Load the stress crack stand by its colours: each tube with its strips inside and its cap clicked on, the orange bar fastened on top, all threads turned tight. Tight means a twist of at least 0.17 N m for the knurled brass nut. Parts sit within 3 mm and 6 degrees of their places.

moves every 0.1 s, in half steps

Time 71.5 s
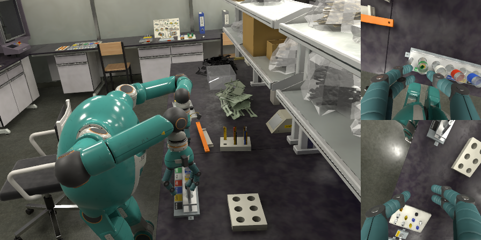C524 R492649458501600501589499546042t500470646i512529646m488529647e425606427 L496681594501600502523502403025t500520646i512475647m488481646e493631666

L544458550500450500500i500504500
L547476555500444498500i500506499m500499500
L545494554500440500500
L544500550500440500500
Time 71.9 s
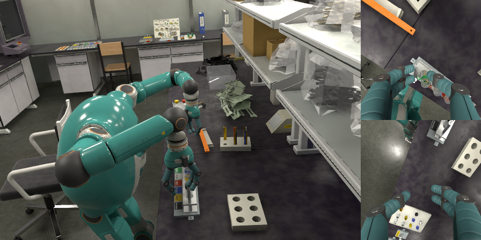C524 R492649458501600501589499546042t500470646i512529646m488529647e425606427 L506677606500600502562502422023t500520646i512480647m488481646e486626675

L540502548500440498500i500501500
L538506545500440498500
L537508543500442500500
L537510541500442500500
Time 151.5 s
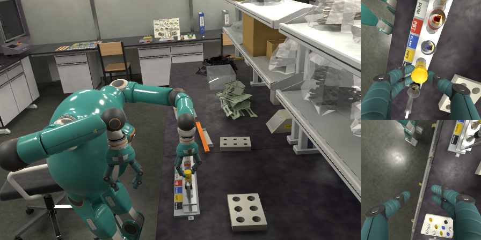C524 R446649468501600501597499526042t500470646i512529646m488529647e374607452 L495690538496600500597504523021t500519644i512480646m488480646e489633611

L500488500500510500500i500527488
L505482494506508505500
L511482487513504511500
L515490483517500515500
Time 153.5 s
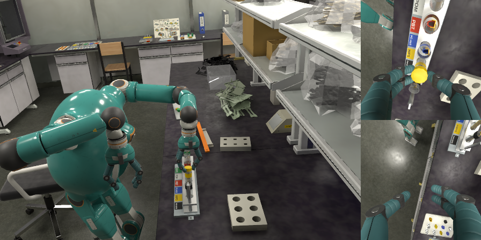C524 R446649468501600500597499526042t500470646i512529646m488529647e374606452 L496687542492599485598510518021t500519644i512480646m488480646e493634624

L494502474524500494500
L492502475524500494500
L495506486512500497500
L500510498
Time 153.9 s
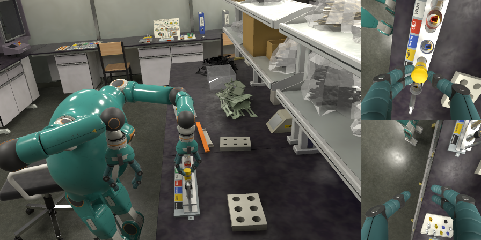C524 R446649467501600500597499526042t500470646i512529646m488529647e374606452 L495688538495600499598505519021t500519644i512480646m488480646e490631613

L502510502502500500500
L500510500
L498506498
hold
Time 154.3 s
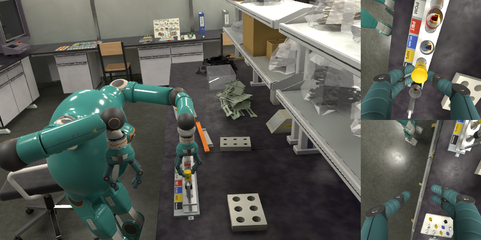C524 R446649468501600500597499526042t500470646i512529646m488529647e374606452 L495690538495600499598505519021t500519644i512480646m488480646e489632612

hold
hold
hold
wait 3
L502494500
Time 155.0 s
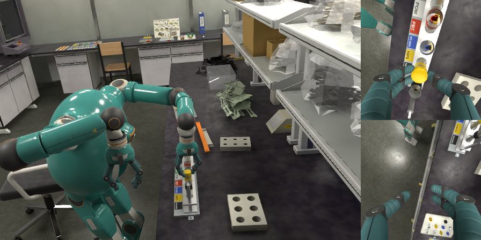C524 R446649468501600500597499526042t500470646i512529646m488529647e374606452 L495690538495600499598505519021t500519644i512480646m488480646e489632612

L504490500
L505486494506500503500
L507484487513500507500
L508490479519500508500
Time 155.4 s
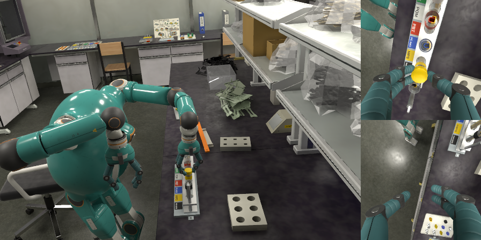C524 R446649468501600500597499526042t500470646i512529646m488529647e374606452 L497686536492600505598507519021t500519644i512480646m488480646e487630607

L508500481519500508500
L500502498502500500500
L492500519481500490500
L490502525479500490500
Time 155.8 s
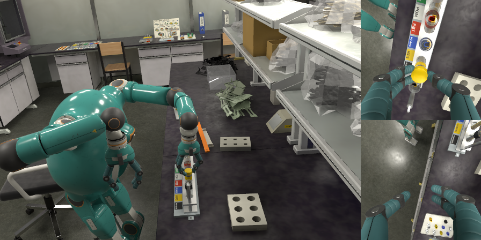C524 R446649468501600500597499526042t500470646i512529646m488529647e374606452 L496687537494600503598505519021t500519644i512480646m488480646e487630606

L493504517488500495500
L496508502494500498500
L500512498
L500512500
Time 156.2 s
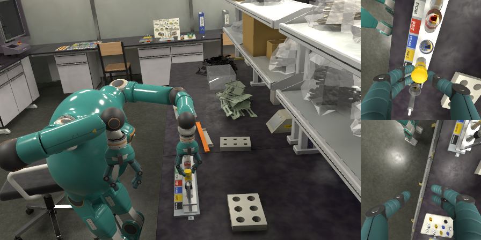C524 R446649467501600500597499526042t500470646i512529646m488529647e374606452 L495689538495600499598505519021t500519644i512480646m488480646e490632612

L500508502
hold
hold
L500498498
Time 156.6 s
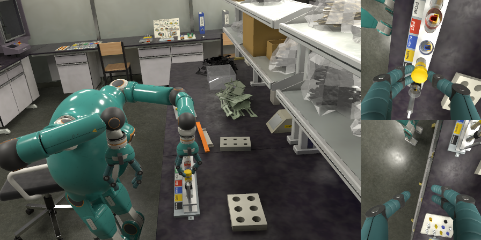C524 R446649468501600500597499526042t500470646i512529646m488529647e374606452 L495690538495600499598505519021t500519644i512480646m488480646e490632612

hold
L500498498498500502500
L500500500
L500502500500500500500
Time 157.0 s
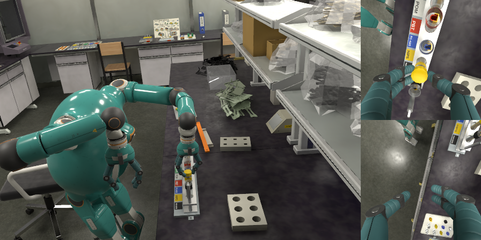C524 R446649468501600500597499526042t500470646i512529646m488529647e374606452 L495690538494600498598506519021t500519644i512480646m488480646e490632612

hold
hold
hold
L500500502t500484494i500514496m500513496
Lt500501500i500501500m500501500
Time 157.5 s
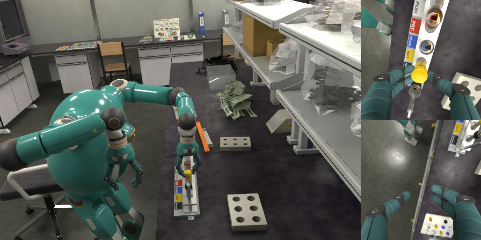C524 R446649468501600500597499526042t500470646i512529646m488529647e374606452 L495690538495600498598506519022t500519644i512480647m488480646e490632612

L500500502t500501500i500499500m500499500
L500498502t500502500i500497500m500497500
L500484500t500502500i500496500m500496500
L500466500t500508500i500492500m500492500
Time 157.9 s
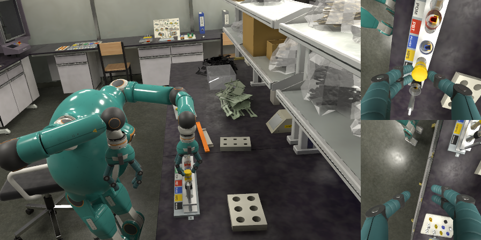C524 R446649468501600500597499526042t500470646i512529646m488529647e374606452 L495687538495600498598506519030t500523645i512476647m488476646e490632613

L500444500t500509500i500492500m500493500
L500428500i500495500
L500420500500500498500t500503501
L498430500502500496500t500501501
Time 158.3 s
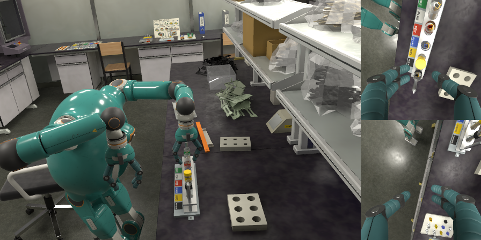C524 R446649468501600500597499526042t500470646i512529646m488529647e374606452 L496671538496600498598504519044t500531645i512470647m488470646e489623612

L498470498503500494500
L500510498503500494500
L500518498
L500508500502500498500
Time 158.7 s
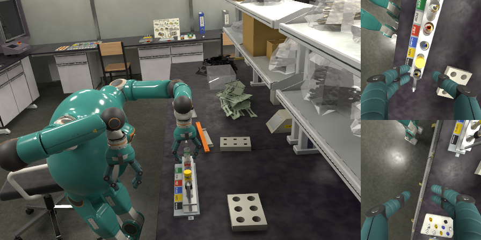C524 R446649468501600500597499526042t500470646i512529646m488529647e374606452 L495671538499600500598501519044t500531646i512470647m488470646e489621611

hold
hold
hold
B496505500
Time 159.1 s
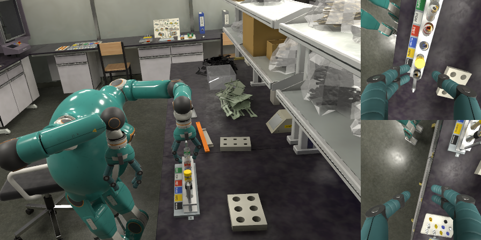C524 R446649468501600500597499526042t500470646i512529646m488529647e374606452 L495672538500600501598500519044t500531646i512470647m488470646e489621611

B490513500
L498498504 B484520500
B479526500
B477529500
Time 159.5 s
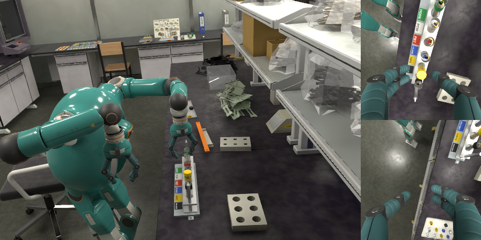C524 R441649479501600500597499526042t500470646i512529646m488529647e370606461 L491671549500600501598500519044t500531646i512470647m488470646e485621620

B478528500
B482523500
B487516500
B494508500
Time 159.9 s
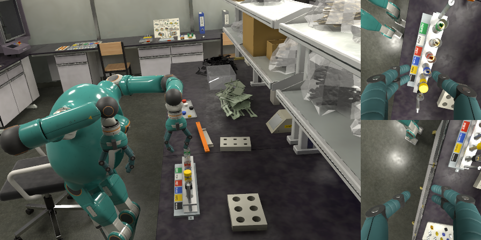C524 R437648491501600500597499526042t500470646i512529646m488529647e365606474 L486671561500600500598500519044t500531646i512470647m488470646e480621633

B498503500
B498505500
B496512500
B494519500
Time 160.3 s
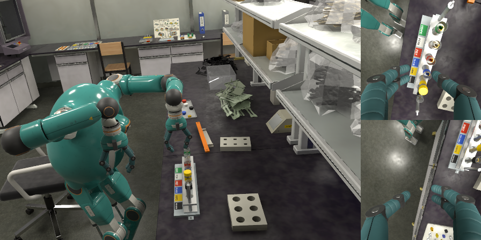C524 R437649493501600501597499526042t500470646i512529646m488529647e365606477 L486672563500600501598500519044t500531646i512470647m488470646e479621636

B492524500
B491528500
B490531500
B489533500
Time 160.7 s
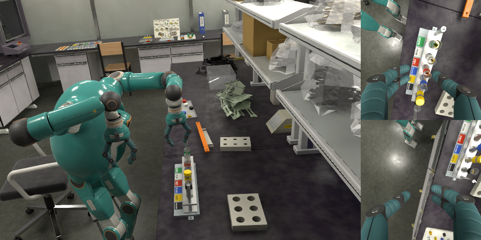C524 R437649507501600501597499526042t500470646i512529646m488529647e364606489 L486672577500600501598500519044t500531646i512470647m488470646e479621648

B488535500
B488535501
B489534501
B490531500
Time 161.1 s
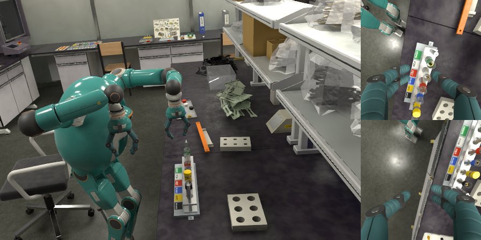C524 R436649524501600500597499526042t500470646i512529646m488529647e364606506 L485671594500600501598500519044t500531646i512470647m488470646e479621665

B491528500
B492525500
B493521500
B495515500
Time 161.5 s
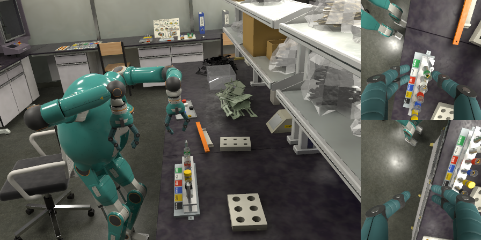C524 R436649535501600500597499526042t500470646i512529646m488529647e364606518 L485671605500600501598500519044t500531646i512470647m488470646e478621677

B497509500
hold
hold
hold
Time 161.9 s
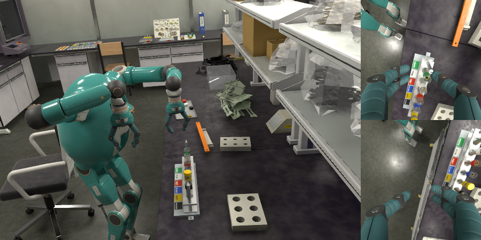C524 R436649536501600500597499526042t500470646i512529646m488529647e364606520 L485672606500600501598500519044t500531646i512470647m488470646e478621679

hold
hold
L500504526
L502510554
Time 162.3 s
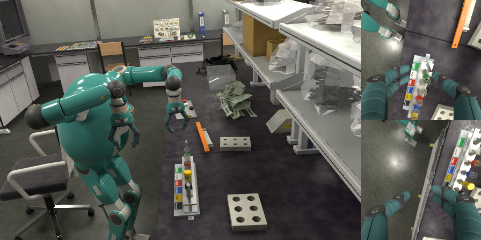C524 R436649536501600500597499526042t500470646i512529646m488529647e364606520 L485672610500600501598500519044t500531646i512470647m488470646e479621681

L504514580
L504516598
L502518604
L502518604
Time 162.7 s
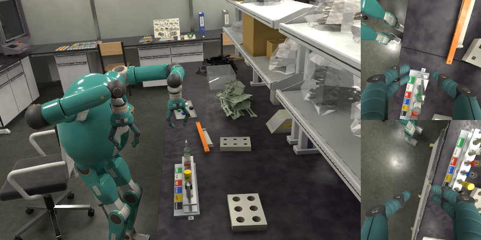C524 R436649536501600501597499526042t500470646i512529646m488529647e364606520 L486676631500600500598500519044t500531646i512470647m488470646e484624702

L504518604
L504518604
L503520606
L502518604
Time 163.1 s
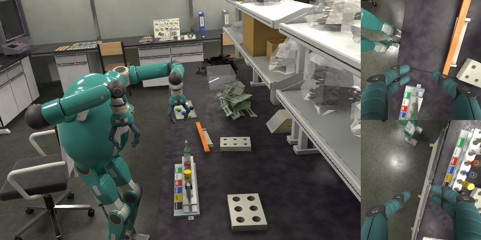C524 R436649536501600501597499526042t500470646i512529646m488529647e364606520 L486680654500600500598500519044t500531646i512470647m488470646e484626725

L504518604
L505518606
L505518606
L504518604
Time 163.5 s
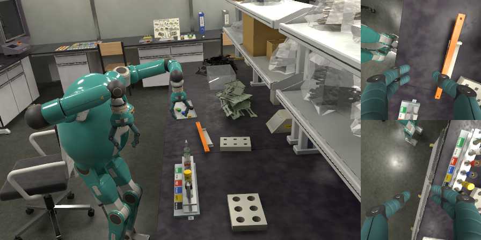C524 R436649536501600501597499526042t500470646i512529646m488529647e364606520 L487684678500600501598500519044t500531646i512470647m488470646e476626748

L502518604
L502518604
L502518604
L504518604
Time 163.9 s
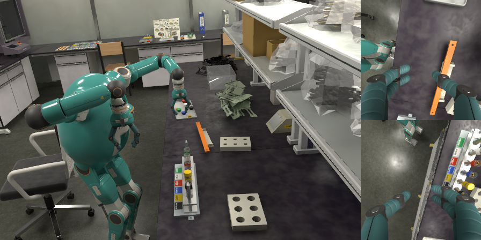C524 R436649536501600501597499526042t500470646i512529646m488529647e364606520 L487688701499600501598501519044t500531646i512470647m488470646e462623767

L505518606
L502518604
L502518604
L504518604
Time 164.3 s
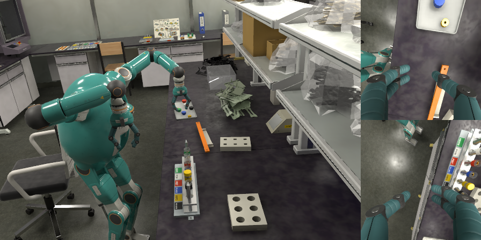C524 R436649536501600501597499526042t500470646i512529646m488529647e364606520 L488692724499600500598501519044t500531646i512470647m488470646e445616779

L504518604
L504518604
L505518606
L504516604
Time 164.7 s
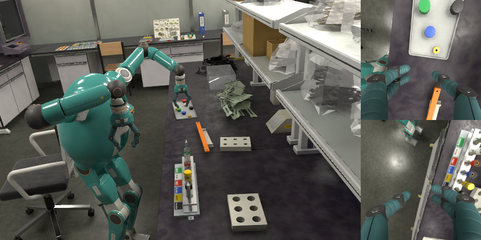C524 R436649536501600500597499526042t500470646i512529646m488529647e364606520 L489696747499600500598501519044t500531646i512470647m488470646e433608783

L502518604
L502520604
L504518604
L504518604
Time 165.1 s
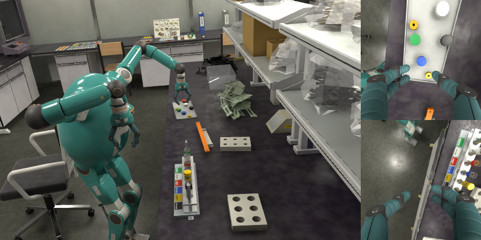C524 R436649536501600500597499526042t500470646i512529646m488529647e364606520 L489700770499600500598501519044t500531646i512470647m488470646e427604783

L502520604
L502520604
L504520604
L504520604
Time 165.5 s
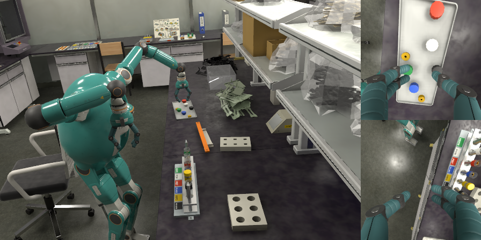C524 R436649536501600500597499526042t500470646i512529646m488529647e364606520 L490704794499600500598501519044t500531646i512470647m488470646e428605784

L504522604500500500500
L504522604
L504522602
L502524598
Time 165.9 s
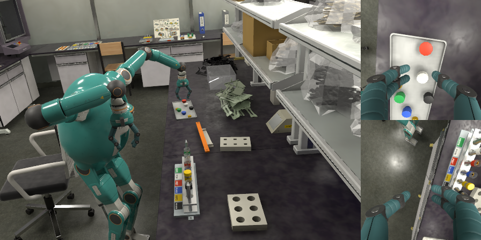C524 R436649536501600500597499526042t500470646i512529646m488529647e364606520 L491709816499600499598501519044t500531646i512470647m488470646e433614785

L502524578e534548495
L502522554
L504510528
hold
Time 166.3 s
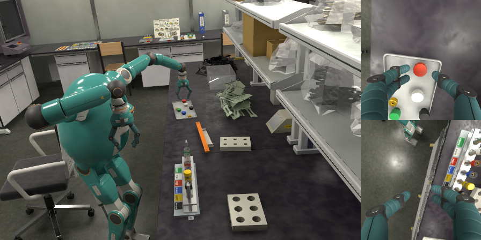C524 R436649536501600500597499526042t500470646i512529646m488529647e364606520 L491713826499600500598501519044t500531646i512470647m488470646e439623784

hold
hold
L500518500
L500532498
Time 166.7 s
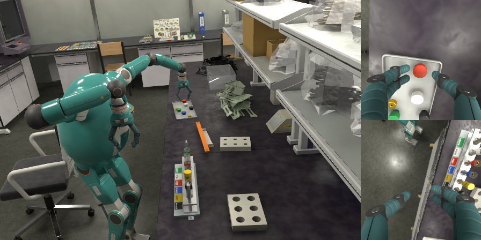C524 R436649536501600500597499526042t500470646i512529646m488529647e364606520 L491715826499600500598501519044t500531646i512470647m488470646e440624784

L500530498
L500516500
L500506500
L500502500
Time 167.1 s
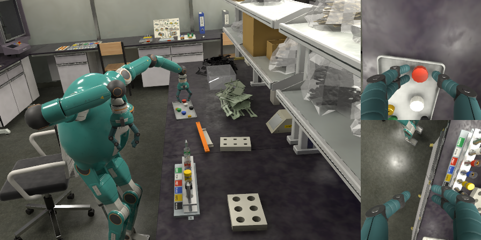C524 R436649536501600500597499526042t500470646i512529646m488529647e364606520 L491718826499600500598501519044t500531646i512470647m488470646e441626783

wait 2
Lt500491500i500509500m500508500
Lt500487500i500512500m500512500
Li500512500m500512500
Li500506500m500505500
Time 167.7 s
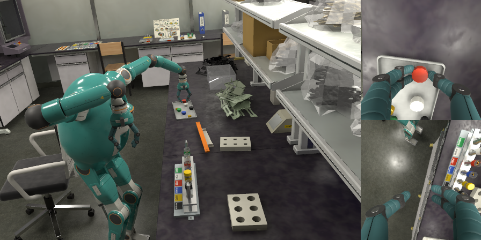C524 R436649536501600500597499526042t500470646i512529646m488529647e364606520 L491718826499600500598501519026t500521646i512479647m488479647e441626783

Lt500497499i500502499m500501500
Lt500491497i500505498m500505498
Lt500487495i500509497m500509497
Lt500486494i500511496m500510496
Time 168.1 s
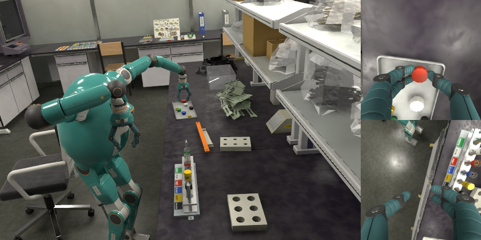C524 R436649536501600500597499526042t500470646i512529646m488529647e364606520 L491718826499600500598501519024t500520646i512479647m488479647e441626783

L500488500t500486494i500512496m500511496
L500466500t500486495
L500440500m500511497
L500416500
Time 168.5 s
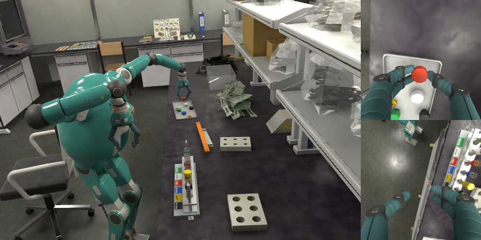C524 R436649536501600500597499526042t500470646i512529646m488529647e364606520 L491711826499600500598501519023t500520645i512480647m488479646e439622784

L500404500
L500398500
L500400500
L500400500
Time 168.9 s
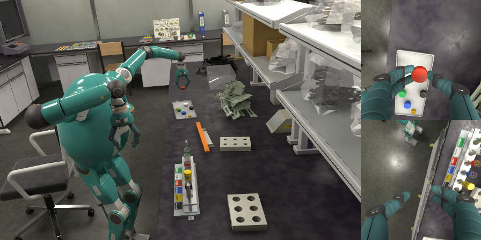C524 R436649536501600500597499526042t500470646i512529646m488529647e364606520 L491689826499600500598500519023t500520645i512480647m488479646e433612784

L500412500
L498432500500500500500
L500458500
L500482500
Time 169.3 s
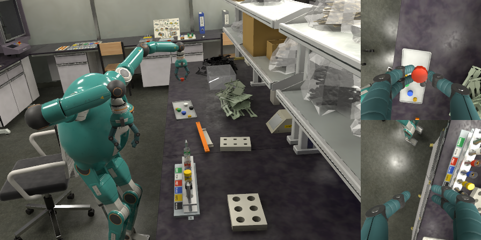C524 R436649536501600500597499526042t500470646i512529646m488529647e364606520 L491674826500600501598500519023t500520645i512480647m488479646e430607784

hold
hold
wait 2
L500502500
L502502500
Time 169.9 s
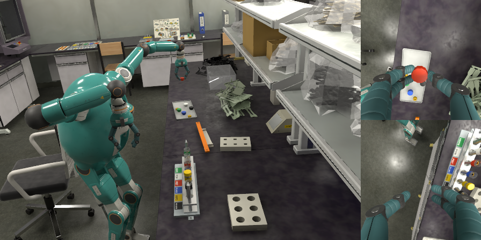C524 R436649536501600500597499526042t500470646i512529646m488529647e364606520 L491674826499600500598500519023t500520645i512480647m488479646e431607784

hold
hold
hold
B501498500
B502495500
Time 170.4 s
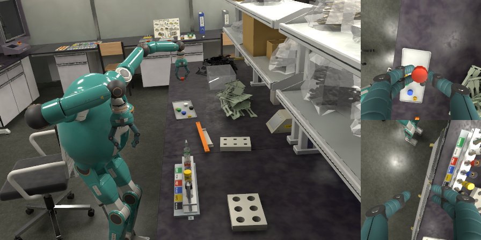C524 R436649536501600500597499526042t500470646i512529646m488529647e364606520 L492674826499600500598500519023t500520645i512480647m488479646e431608783

B504490500
L500498496 B506485500
B507481500
B509476500
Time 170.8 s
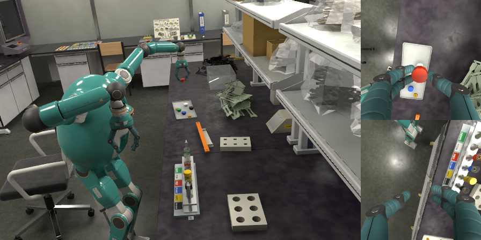C524 R436649528501600500597499526042t500470646i512529646m488529647e364606513 L492674818499600500598500519023t500520645i512480647m488479646e431607777

B511472500
B512470500
B513467499
B513465499
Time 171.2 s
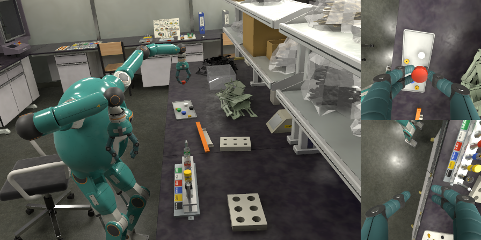C524 R438649513501600500597499526042t500470646i512529646m488529647e365606499 L494674803499600500598500519023t500520645i512480647m488479646e433607763

B514464500
B514464500
B514465500
B513466500
